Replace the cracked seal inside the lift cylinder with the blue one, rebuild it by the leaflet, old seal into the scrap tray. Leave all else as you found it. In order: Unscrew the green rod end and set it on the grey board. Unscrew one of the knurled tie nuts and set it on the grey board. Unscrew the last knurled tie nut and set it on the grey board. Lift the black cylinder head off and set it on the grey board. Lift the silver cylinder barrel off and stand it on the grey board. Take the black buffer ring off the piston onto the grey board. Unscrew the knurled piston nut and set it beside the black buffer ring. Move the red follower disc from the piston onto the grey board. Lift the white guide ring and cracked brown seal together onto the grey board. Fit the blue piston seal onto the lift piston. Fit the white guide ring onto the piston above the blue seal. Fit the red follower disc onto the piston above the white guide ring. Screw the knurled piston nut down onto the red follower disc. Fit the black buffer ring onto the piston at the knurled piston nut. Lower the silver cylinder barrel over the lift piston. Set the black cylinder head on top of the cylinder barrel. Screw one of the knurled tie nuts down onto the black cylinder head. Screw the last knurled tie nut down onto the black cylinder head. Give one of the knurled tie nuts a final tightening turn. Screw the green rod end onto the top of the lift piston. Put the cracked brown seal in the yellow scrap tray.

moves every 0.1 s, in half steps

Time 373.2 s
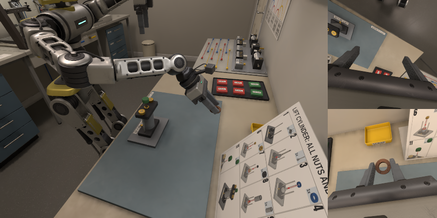C537 R547596376568572484477500403037e442549363 L479545457500600500506500600110e463506525

hold
hold
R498500498
R497500495 B499500501
R497500495 L500500502 B499500503
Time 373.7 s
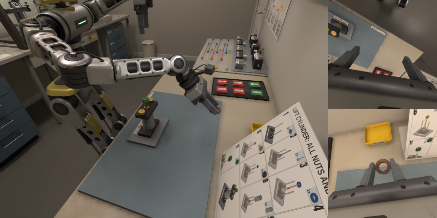C537 R547597376568572484477500403037e441549363 L479545457500600500506500600110e463506526

R497500495 L499500504500498500500 B500500506
R496500491500502500500 L501500506 B500500509
R494502487 L502500509500498500500 B500500511
R489500482500504500500 L500500508500498500500 B500500512
R486500475500504500500 L499500506 B500500514
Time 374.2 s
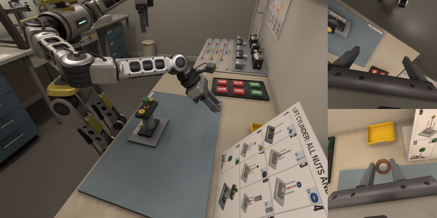C537 R548597378568572485479500402037e443549363 L479545462500600500501500600110e461506530

R485500471500504502500 L501500506500498500500 B500500516
R484500468500506502500 L501500506 B500500518
R482500466500506500500e483490481 L501500506500498500500 B500500520
R479502459500506500500 L501500506 B500500521
R478500457500508500500 L499500506500498500500 B500500522
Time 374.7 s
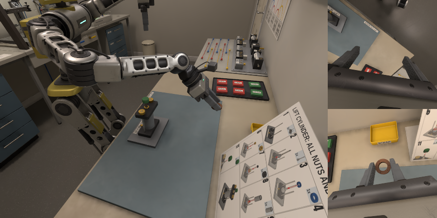C537 R550597381568572487481500402037e446547362 L480545471500600500492500600110e456507537

R474500452500508500500 L499500504 B500500523
R473500450500508500500 L499500504 B500500524
R473500446500510500500 B500500524
R473500446500510500500 B500500524
R471500446500510500500 B500500524
